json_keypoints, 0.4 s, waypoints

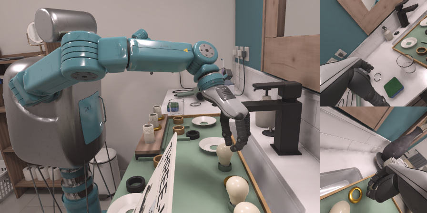R 663 -367 130, 0 0 -100, 46 -89 0, 12, tips 15 34 124, 24 60 126, 6 60 125. L 428 333 227, 0 0 -100, -100 0 0, 96, tips 15 12 123, 21 -106 124, 4 -106 125. Base. Camera 567 -836 368, -14 95 -28, 99 11 -9
{"right": {"points": [663.3, -367.4, 250.3, 656.1, -353.4, 130.3, 670.7, -381.6, 130.3], "thumb": [14.9, 33.5, 124.4], "index": [23.7, 60.3, 126.1], "middle": [5.9, 60.3, 125.2]}, "left": {"points": [428.1, 333.2, 346.6, 370.0, 333.2, 226.7, 486.0, 333.2, 226.6], "thumb": [15.2, 12.0, 123.1], "index": [21.2, -105.7, 124.2], "middle": [4.1, -106.2, 125.3]}, "base": [0.0, 0.0, 0.000]}

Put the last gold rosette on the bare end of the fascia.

{"right": {"points": [671.4, -373.9, 209.8, 652.0, -336.5, 89.8, 690.8, -411.4, 89.8], "thumb": [15.0, 6.1, 124.5], "index": [23.7, 88.0, 125.9], "middle": [6.0, 88.0, 125.3]}}
